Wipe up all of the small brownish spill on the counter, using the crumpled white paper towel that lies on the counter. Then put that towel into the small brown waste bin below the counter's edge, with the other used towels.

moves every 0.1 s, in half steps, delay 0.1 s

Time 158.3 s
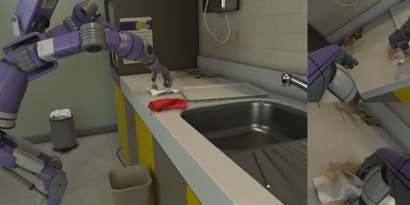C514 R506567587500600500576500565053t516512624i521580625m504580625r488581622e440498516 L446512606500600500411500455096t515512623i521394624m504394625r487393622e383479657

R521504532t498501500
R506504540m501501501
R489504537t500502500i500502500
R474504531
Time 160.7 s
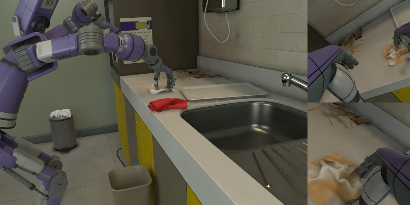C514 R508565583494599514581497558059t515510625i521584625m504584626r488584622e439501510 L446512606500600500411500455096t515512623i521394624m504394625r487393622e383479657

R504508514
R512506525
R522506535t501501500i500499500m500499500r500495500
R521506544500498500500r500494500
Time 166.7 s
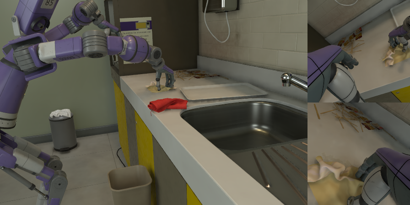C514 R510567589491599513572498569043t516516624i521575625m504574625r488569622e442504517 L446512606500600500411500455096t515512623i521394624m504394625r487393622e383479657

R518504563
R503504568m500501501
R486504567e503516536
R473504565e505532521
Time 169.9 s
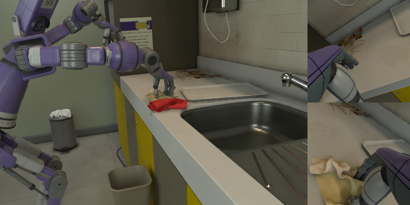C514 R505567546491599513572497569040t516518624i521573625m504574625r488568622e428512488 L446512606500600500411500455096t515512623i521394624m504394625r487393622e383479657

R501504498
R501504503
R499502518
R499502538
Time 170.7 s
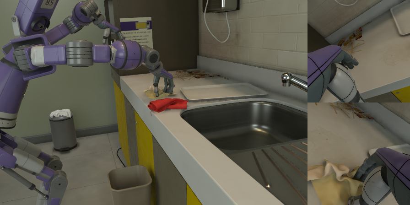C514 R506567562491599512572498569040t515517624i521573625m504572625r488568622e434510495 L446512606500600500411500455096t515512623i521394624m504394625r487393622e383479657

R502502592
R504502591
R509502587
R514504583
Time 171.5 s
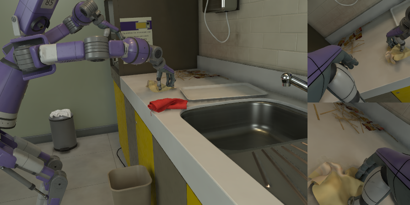C514 R510567593491599512572498569040t515517624i521573625m504571624r488567622e443509519 L446512606500600500411500455096t515512623i521394624m504394625r487393622e383479657

R499504552
R494504545
R489504540
R487504541
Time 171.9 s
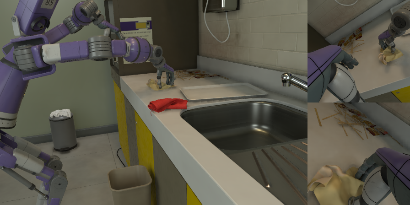C514 R510567602491599512572498569040t514517624i521573625m504572624r488567622e444509528 L446512606500600500411500455096t515512623i521394624m504394625r487393622e383479657

R484504541
R482504540e500506516
R479504539e501520510
R474504534e503530504
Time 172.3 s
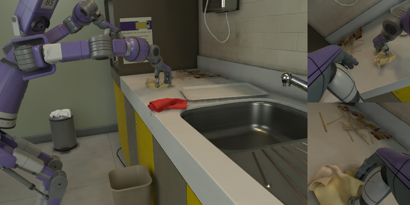C514 R507567610492599512572498569040t514517624i521573625m504572625r488567622e444509532 L446512606500600500411500455096t515512623i521394624m504394625r487393622e383479657

R467504523e502516492
R462504511e500504479
R458504497e498496467
R462502486e496492461
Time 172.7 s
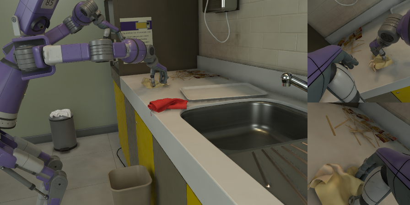C514 R500567614492599512572497569039t514519624i521573625m504573625r488567622e444512531 L446512606500600500411500455096t515512623i521394624m504394625r487393622e383479657

R476502473
R493502464
R506504460
R513504459
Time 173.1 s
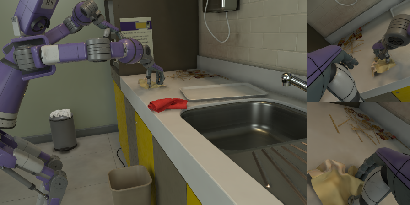C514 R497567607492599513572497569039t516519624i521573625m504573625r488567622e443510522 L446512606500600500411500455096t515512623i521394624m504394625r487393622e383479657

R517502461
R518502460
R518502460
R515502460t499500500
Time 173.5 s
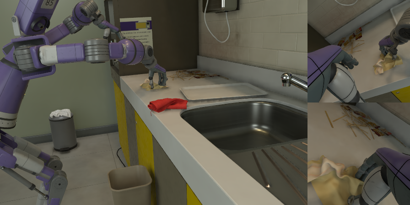C514 R500567600492599513572497569040t516519624i521573625m504573625r488567622e442511518 L446512606500600500411500455096t515512623i521394624m504394625r487393622e383479657

R514502453
R513502448e491492470
R510502432
R508502420
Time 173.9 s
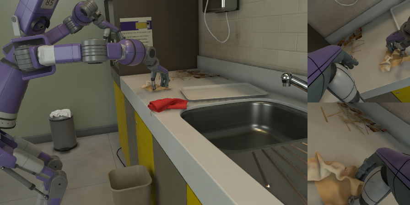C514 R503567588492599513572497569039t515519624i521573625m504573625r488567622e440510510 L446512606500600500411500455096t515512623i521394624m504394625r487393622e383479657

R505502412
R506502410
R506502410e477496451
R504502411e476500452
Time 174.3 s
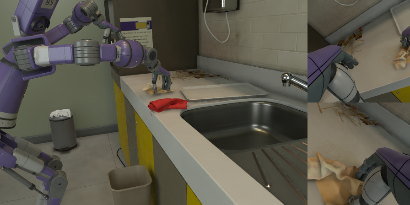C514 R504567573492599513572497569039t515519624i521573625m504573625r488567622e437511501 L446512606500600500411500455096t515512623i521394624m504394625r487393622e383479657

R504502411
R504502413
R504502427
R504502447
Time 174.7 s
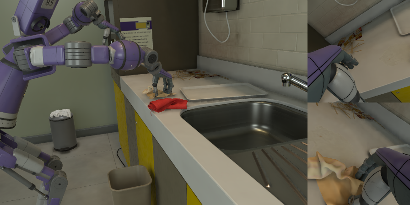C514 R505567555492599513572497569039t515519624i521573625m504573625r488567622e431511492 L446512606500600500411500455096t515512623i521394624m504394625r487393622e383479657

R502502471
R501502489
hold
hold
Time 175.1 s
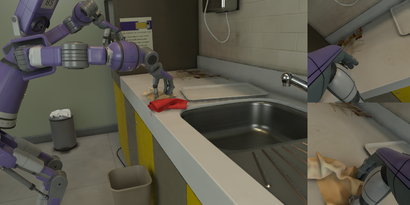C514 R505567549491599513572497569039t515519624i521573625m504573625r488567622e429512489 L446512606500600500411500455096t515512623i521394624m504394625r487393622e383479657

R500482500498488499500
R499464502496478498500i500501500r500502500
R495454509497470496500t500499500i500503500m500502500r500507500
R488460514496466495500t500498500i500504500m500504500r500509500
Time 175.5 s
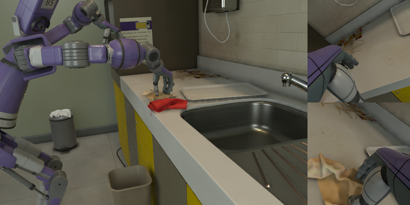C514 R505562549491599510565498576039t515519624i521573625m504573625r488568622e430511489 L446512606500600500411500455096t515512623i521394624m504394625r487393622e383479657

R479474518496464495500r500508500
R472488521496464495500
R468496526497462496500
R466502525497462496500
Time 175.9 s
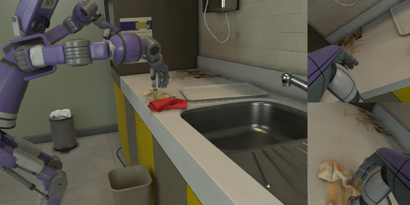C514 R500558553493600505543498590045t515517624i521577625m504577625r488577622e431509492 L446512606500600500411500455096t515512623i521394624m504394625r487393622e383479657

R470508522497464496500
R476514519497466496500
R484528512498466495500
R492540507498468495500
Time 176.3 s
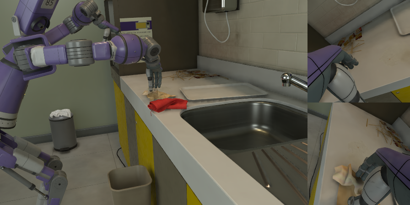C514 R494561558496600502514499599045t515517624i521577625m504577625r488578622e433510494 L446512606500600500411500455096t515512623i521394624m504394625r487393622e383479657

R497540501497480496500
R501530503
R502518517
R506506535
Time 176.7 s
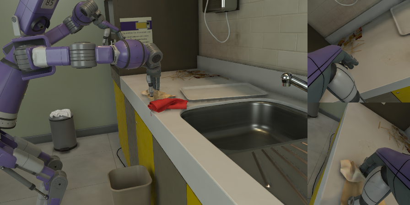C514 R494567558497600500505500600045t515517624i521576625m504577625r488578622e434512496 L446512606500600500411500455096t515512623i521394624m504394625r487393622e383479657

R508502557
R510502572i501501500
R511502579
R512504577500500500500t500501501i501502501
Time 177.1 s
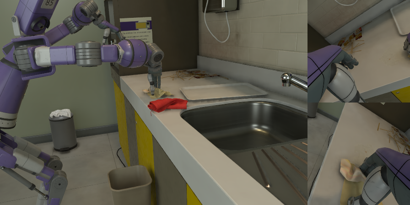C514 R496567570497600500505500600045t515516624i521575625m504577625r488578622e438512503 L446512606500600500411500455096t515512623i521394624m504394625r487393622e383479657

R511504570m499500501
R512504566
R516504559i500503500
R516504554m500501500
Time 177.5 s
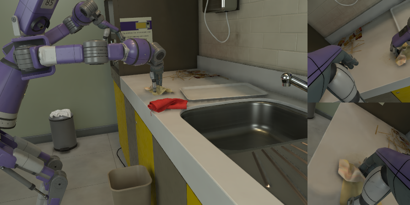C514 R498567584497600500505500600046t515515625i521576626m504576625r488578622e442512516 L446512606500600500411500455096t515512623i521394624m504394625r487393622e383479657

R513504551t500503500
R509504546t500503499
R501504539i499501500
R493504533t500503499
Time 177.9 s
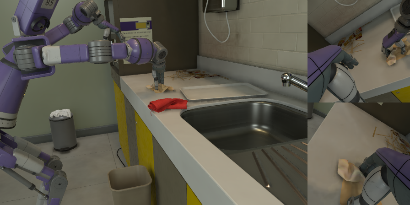C514 R500567594497600500505500600046t515516625i521577626m504576625r488578622e444512527 L446512606500600500411500455096t515512623i521394624m504394625r487393622e383479657

R485504528
R480504523m501502500
R478504511
R477504496i501502500
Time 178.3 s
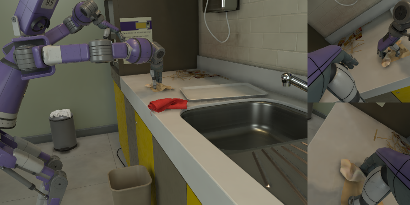C514 R497567600497600501505500600044t515518624i520577625m504577625r488578622e444512529 L446512606500600500411500455096t515512623i521394624m504394625r487393622e383479657

R480504482t501500500i501501500
R487504474
R499504470t501499501m500499501
R508502468t500498501i501498500
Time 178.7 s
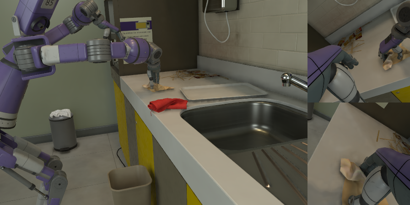C514 R494567597498600501505499600045t515519624i521579625m505579625r488578622e443511523 L446512606500600500411500455096t515512623i521394624m504394625r487393622e383479657

R514504467m499498500
R514504467t500498500i500498500
R512504461t500498500m499498500
R512504454t499497500m500498500
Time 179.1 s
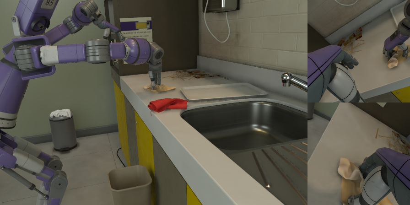C514 R496567591497600501505499600044t516519625i522577625m504578625r488578622e443511520 L446512606500600500411500455096t515512623i521394624m504394625r487393622e383479657

R509504439t499497500m500498500
R504504427t499497500
R503504420
R502504417i499499500
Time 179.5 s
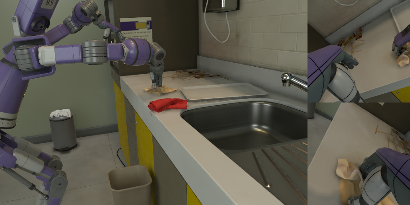C514 R498567579498600501505499600045t515517624i521577625m504577625r488578622e441512513 L446512606500600500411500455096t515512623i521394624m504394625r487393622e383479657

R503504415
R502504419
R501504432
R502504446
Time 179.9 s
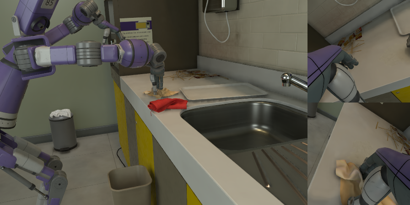C514 R498567563497600501505499600045t515517624i520577625m504576625r488578622e438512504 L446512606500600500411500455096t515512623i521394624m504394625r487393622e383479657

R502504467
Ri501500500
hold
hold
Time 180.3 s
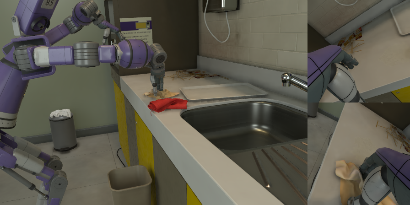C514 R498567558497600501505499600045t515516624i521577625m504576625r488578622e437512501 L446512606500600500411500455096t515512623i521394624m504394625r487393622e383479657

R499504493t500504500i500495500m500495500r500495500
Rt500505500
R502504492i500495500m500495500r500495500
R501504494t500505500i500495500m500495500r500495500
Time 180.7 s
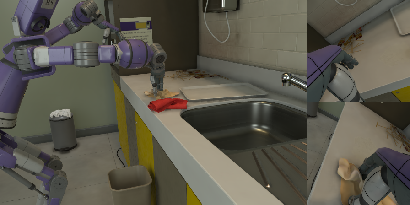C514 R498567557497600501505499600039t515519624i521573625m504573625r488573622e436512500 L446512606500600500411500455096t515512623i521394624m504394625r487393622e383479657

R501504494i500495500m500495500r500495500
R501506494t500505500i500495500m500495500r500495500
R501506494t500505500i500494500m500495500r500495500
R501506494t500505500i500494500m500494500r500495500
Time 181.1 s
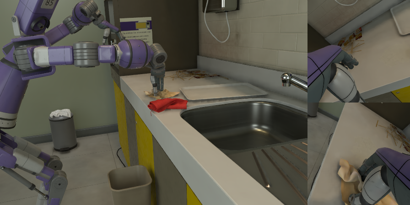C514 R498567557497600501505499600031t515522625i521568626m504568626r488568622e436512500 L446512606500600500411500455096t515512623i521394624m504394625r487393622e383479657

R502506492t500506500i500494500m500494500r500495500
Rt500506500i500494500m500494500r500495500
R501506494t499506500i500493500m500494500r500495500
R501506494t499507499i500493499m500494499r500495500
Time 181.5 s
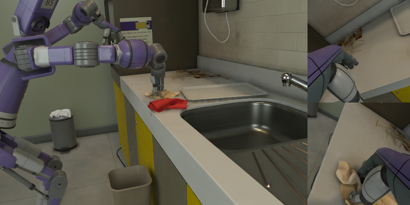C514 R499567556497600501505499600018t515528625i521561626m504561626r488561622e436512500 L446512606500600500411500455096t515512623i521394624m504394625r487393622e383479657

R502506492t500507499i500493499m500494499r500495500
R500504491t500507499i500493499m500494499r500495500
R499490493500502500500t500505500m500495500r500495500
R500472496t500504500i500495500m500495500r500495500
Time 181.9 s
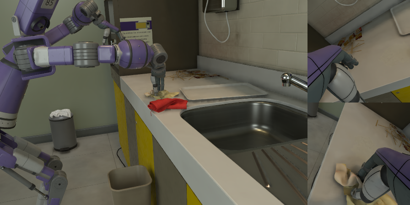C514 R499566555497600501506499600004t515535624i521554625m504554625r488555622e436512500 L446512606500600500411500455096t515512623i521394624m504394625r487393622e383479657

R500452500498504499500t500504500i500495500m500495500r500494500
R497438501498506499500t500505500i500495500m500495500r500494500
R495432497498508499500t500506500i500494499m500495500
R494430494501510498500t500507499
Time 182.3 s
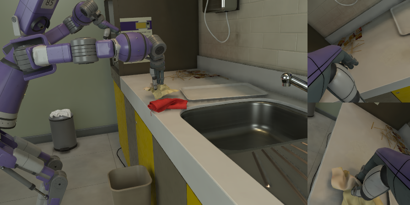C514 R498554555498600500510500600000t515536626i522551626m504550626r488548622e435507498 L446512606500600500411500455096t515512623i521394624m504394625r487393622e383479657

R490426492501512498500t500510497i499495498m500496498
R486428492499512497500t502523492i498488495m501492496
R486438492499512497500t504534485i497482492m502489494
R489458494500508500500t504537483i497481491m502489494
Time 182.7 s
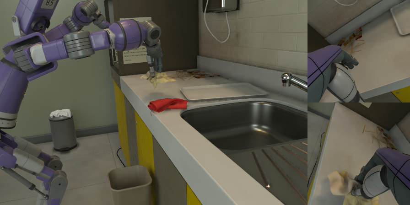C514 R496540553500600500518500598000t515537626i522549625m505549626r488547622e431502494 L446512606500600500411500455096t515512623i521394624m504394625r487393622e383479657

R496478495500504500500
hold
Rm499488493
hold
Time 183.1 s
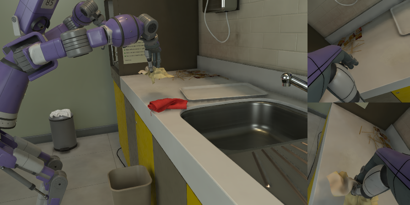C514 R496537553500600500520500598000t515537626i522549625m505549627r488547622e431501493 L446512606500600500411500455096t515512623i521394624m504394625r487393622e383479657

hold
Rm503490494
hold
hold
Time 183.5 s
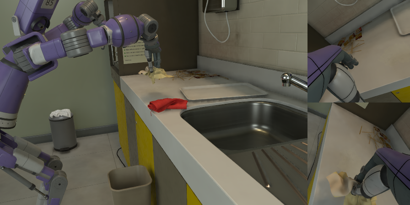C514 R496537553500600500520500598000t515538626i522550625m502547626r488547622e431501493 L446512606500600500411500455096t515512623i521394624m504394625r487393622e383479657

hold
hold
hold
hold
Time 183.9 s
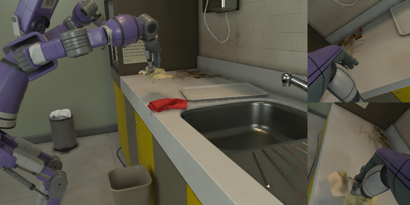C514 R496537553500600500520500598000t515538626i522550625m502547626r488547622e431501493 L446512606500600500411500455096t515512623i521394624m504394625r487393622e383479657

hold
hold
hold
Re496484500
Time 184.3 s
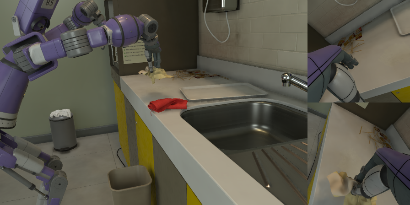C514 R496537553500600500520500598000t515538626i522550625m502547626r488547622e431501493 L446512606500600500411500455096t515512623i521394624m504394625r487393622e383479657

Re493472501
R499498502e494466503
Re495472504
Re496470507
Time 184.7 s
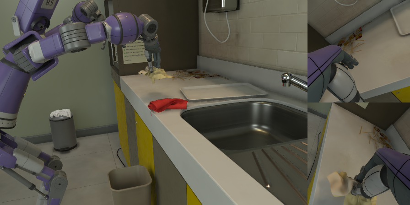C514 R495537553500600500520500598000t515538626i522550625m502547626r488547622e430496493 L446512606500600500411500455096t515512623i521394624m504394625r487393622e383479657

Re496472507
R494500494500502500500e490478497
R482502483500504500500e481494476
R463504464500506500500e466508449
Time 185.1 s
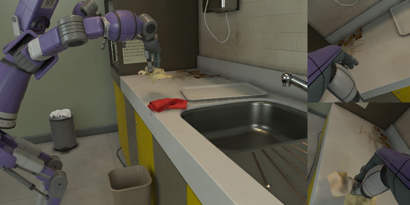C514 R494537551500600500521500598000t515538626i522550625m502547626r488547622e427491492 L446512606500600500411500455096t515512623i521394624m504394625r487393622e383479657

R443506446500510500500
R429508431500512500500
R420508426500512500500
R418510425499512502500
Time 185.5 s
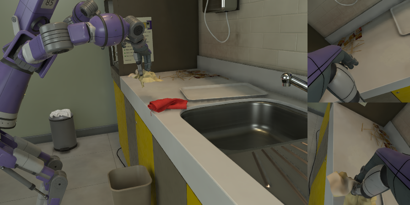C514 R483538540501600500528500596000t515538626i522550625m502547626r488547622e418496480 L446512606500600500411500455096t515512623i521394624m504394625r487393622e383479657

R418514425499514502500
R423526428499514502500
R435548436499512502500
R452574451499510502500
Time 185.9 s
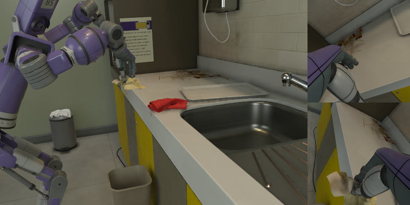C514 R465544524501600501538499593000t515538626i522550625m502547626r488547622e401528466 L446512606500600500411500455096t515512623i521394624m504394625r487393622e383479657

R472596468
R489608483
R499612493
R502612496
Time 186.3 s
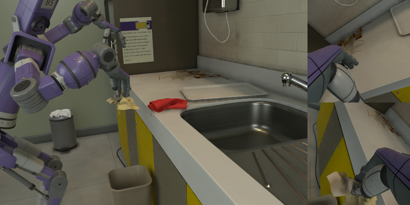C514 R461563520501600500540499592000t515538626i522550625m502547626r488547622e393541466 L446512606500600500411500455096t515512623i521394624m504394625r487393622e383479657

R502614496
R502608496
R501610498
R501612498
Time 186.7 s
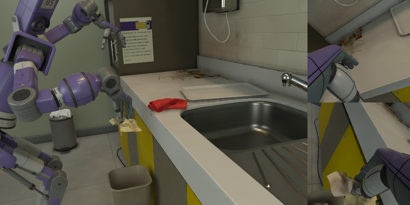C514 R461586519500600500540500592000t515538626i522550625m502547626r488547622e388549468 L446512606500600500411500455096t515512623i521394624m504394625r487393622e383479657

R504612497
R504610497
R501608498
R500608500
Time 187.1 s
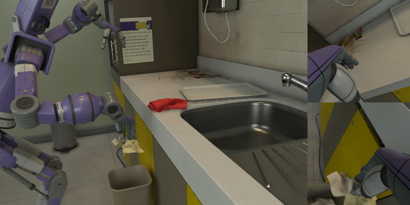C514 R462610519500600500540500592000t515538626i522550625m502547626r488547622e386556471 L446512606500600500411500455096t515512623i521394624m504394625r487393622e383479657

R500610500
R501610498
R500612500
R500604500
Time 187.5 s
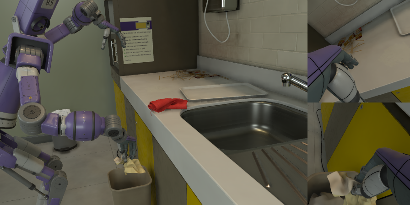C514 R462636518500600500540500592000t515538626i522550625m502547626r488547622e386567481 L446512606500600500411500455096t515512623i521394624m504394625r487393622e383479657

R502590501
R502574501
R500570500
R498564499
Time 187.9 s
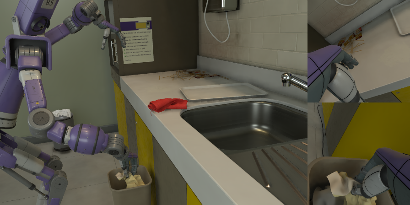C514 R462654519500600500540500592000t515538626i522550625m502547626r488547622e389574490 L446512606500600500411500455096t515512623i521394624m504394625r487393622e383479657

R500554500
R500538500
R500520500
hold
